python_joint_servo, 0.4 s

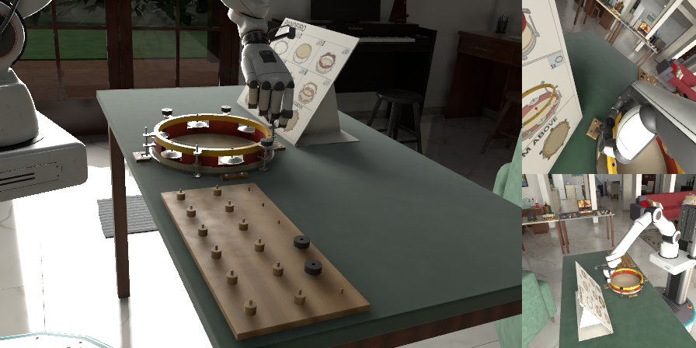R joints -8 44 82 -61 89 105, 669 -47 56, 1 -1 -100, -30 -96 0, 7, tips 23 44 155, 25 84 157, 9 62 90, -14 58 81, -31 58 73. Torso joints 489. Base. Camera -146 -936 426, 61 69 -38, 76 -64 6
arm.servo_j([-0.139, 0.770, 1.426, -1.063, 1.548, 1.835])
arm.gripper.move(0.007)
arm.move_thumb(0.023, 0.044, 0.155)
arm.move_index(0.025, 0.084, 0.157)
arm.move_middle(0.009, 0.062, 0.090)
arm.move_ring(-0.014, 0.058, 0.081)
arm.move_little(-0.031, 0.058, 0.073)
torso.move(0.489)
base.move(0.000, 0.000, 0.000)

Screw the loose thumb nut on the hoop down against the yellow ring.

arm.servo_j([-0.073, 0.999, 1.013, -1.037, 2.090, 1.933])
arm.gripper.move(0.000)
arm.move_thumb(0.026, 0.054, 0.151)
arm.move_index(0.026, 0.076, 0.153)
arm.move_middle(0.009, 0.064, 0.089)
arm.move_ring(-0.015, 0.061, 0.079)
arm.move_little(-0.031, 0.060, 0.073)
